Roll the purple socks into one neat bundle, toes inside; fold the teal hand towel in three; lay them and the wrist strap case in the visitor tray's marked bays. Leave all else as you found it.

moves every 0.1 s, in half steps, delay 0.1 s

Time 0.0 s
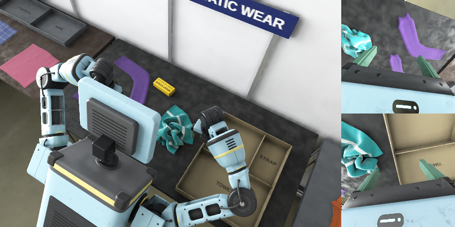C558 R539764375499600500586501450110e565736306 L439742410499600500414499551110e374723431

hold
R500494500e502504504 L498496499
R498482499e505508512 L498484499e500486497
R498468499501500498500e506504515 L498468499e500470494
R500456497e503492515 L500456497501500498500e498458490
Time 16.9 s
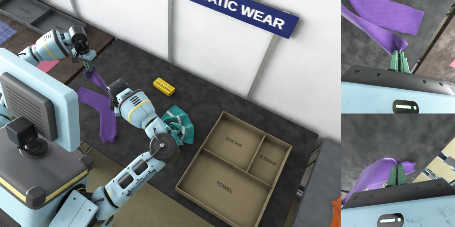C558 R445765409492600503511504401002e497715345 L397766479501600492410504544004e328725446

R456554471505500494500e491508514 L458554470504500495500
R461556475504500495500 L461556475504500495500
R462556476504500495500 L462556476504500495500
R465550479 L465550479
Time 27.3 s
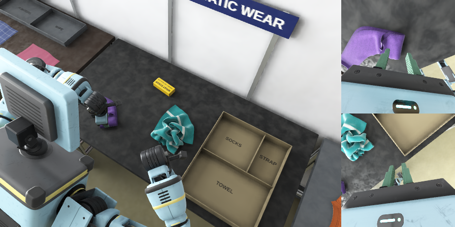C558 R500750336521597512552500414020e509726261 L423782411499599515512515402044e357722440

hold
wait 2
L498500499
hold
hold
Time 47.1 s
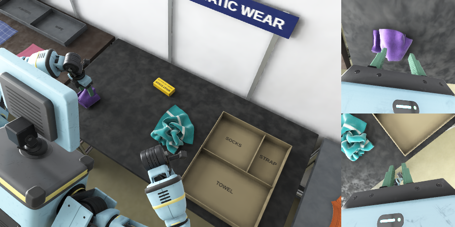C558 R500750337521597512551500414020e509727261 L394779452505600497582495443060e315730446

L513496490516504524500
L504498495
hold
hold
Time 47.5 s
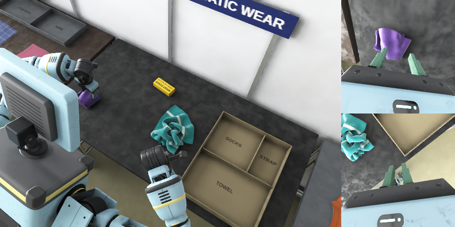C558 R500750337521597512552500414020e509727261 L397778450485598510580518442060e328726446

L500504500
L501528496
L501552493
L499558492
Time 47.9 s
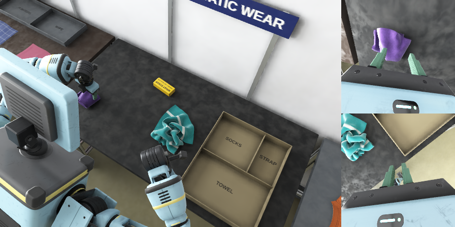C558 R500750336521597512552500414020e509727261 L397782449486598510580517442060e328727446

L500552494
L500540494
L498530496498498499500
L501512498
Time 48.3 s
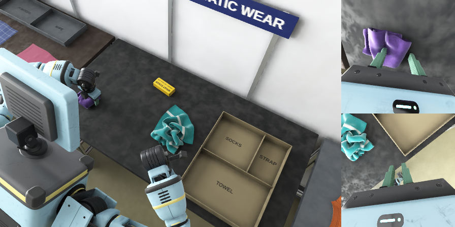C558 R500750337521597512552500414020e509727261 L397792448486598510580517442060e328732447

hold
L500502500
hold
L498506499
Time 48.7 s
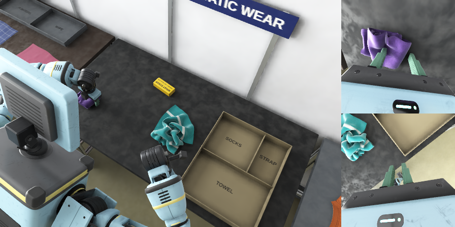C558 R500750336521597512552500414020e509727261 L397793448486599509580517443060e328733447

L498504499500500500485
L495504503
L491502508500500500480
L488504508
